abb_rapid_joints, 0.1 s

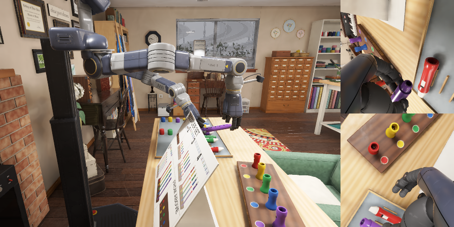R joints 42 95 -104 41 105 -84 107, 619 -385 205, 20 58 -79, -26 -75 -61, 53, tips 15 12 125, 24 80 126, 6 81 125, -10 40 66, -21 39 60. L joints -19 71 -85 51 60 -39 -60, 541 -260 124, 74 -9 -67, 39 86 31, 18, tips 16 -30 124, 24 -63 125, 6 -63 125, -10 -43 56, -22 -41 51. Torso joints 675. Base. Camera 116 -1131 496, 27 92 -29, 96 -28 -1
T_ROB_R: MoveAbsJ [41.8,94.8,-104.3,41.2,104.8,-83.9,107.1], vmax, fine, tool0;
T_ROB_R: g_MoveTo 53.4;
T_ROB_R: Set_thumb [14.7,12.4,124.6];
T_ROB_R: Set_index [23.8,80.4,125.8];
T_ROB_R: Set_middle [6.1,81.2,125.0];
T_ROB_R: Set_ring [-9.7,40.2,66.0];
T_ROB_R: Set_little [-21.5,38.9,59.8];
T_ROB_L: MoveAbsJ [-18.5,71.0,-85.4,51.3,59.9,-39.0,-59.7], vmax, fine, tool0;
T_ROB_L: g_MoveTo 17.9;
T_ROB_L: Set_thumb [15.6,-29.7,123.9];
T_ROB_L: Set_index [23.6,-62.5,125.1];
T_ROB_L: Set_middle [6.4,-62.7,124.7];
T_ROB_L: Set_ring [-10.1,-43.2,55.7];
T_ROB_L: Set_little [-21.8,-41.5,51.2];
Set_torso [675.4];
Set_base [0.0,0.0,0.0];

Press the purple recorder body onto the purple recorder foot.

T_ROB_R: MoveAbsJ [41.8,94.9,-104.3,41.3,104.8,-83.9,107.1], vmax, fine, tool0;
T_ROB_R: g_MoveTo 53.6;
T_ROB_R: Set_thumb [14.8,12.5,124.7];
T_ROB_R: Set_index [23.8,80.5,125.8];
T_ROB_R: Set_middle [6.0,81.3,125.9];
T_ROB_R: Set_ring [-9.8,40.3,66.1];
T_ROB_R: Set_little [-21.3,38.8,59.8];
T_ROB_L: MoveAbsJ [-22.8,72.2,-89.0,48.3,52.4,-37.0,-58.5], vmax, fine, tool0;
T_ROB_L: g_MoveTo 2.8;
T_ROB_L: Set_thumb [17.6,-52.7,115.9];
T_ROB_L: Set_index [21.6,-51.5,121.1];
T_ROB_L: Set_middle [5.4,-51.8,119.7];
T_ROB_L: Set_ring [-10.3,-43.5,55.4];
T_ROB_L: Set_little [-21.1,-40.6,51.9];
